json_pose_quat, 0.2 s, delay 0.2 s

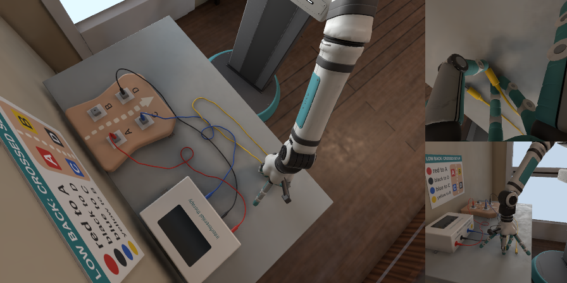R 556 418 17, 1 9 -100, -16 -98 -9, 19, tips 0 -34 146, 113 -37 129, 7 7 147, -7 7 147, -113 -37 129. Base. Camera 835 266 804, -29 -10 -95, -64 76 11
{"arm": {"position": [0.556, 0.418, 0.017], "rotation": [0.046, -0.995, 0.083, -0.004], "gripper": 0.019, "thumb": [0.000, -0.034, 0.146], "index": [0.113, -0.037, 0.129], "middle": [0.007, 0.007, 0.147], "ring": [-0.007, 0.007, 0.147], "little": [-0.113, -0.037, 0.129]}, "base": [0.000, 0.000, 0.000]}

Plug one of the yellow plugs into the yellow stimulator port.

{"arm": {"position": [0.556, 0.420, 0.021], "rotation": [0.165, -0.983, 0.082, -0.015], "gripper": 0.017, "thumb": [0.000, -0.034, 0.147], "middle": [0.004, 0.006, 0.146], "ring": [-0.004, 0.006, 0.147]}}
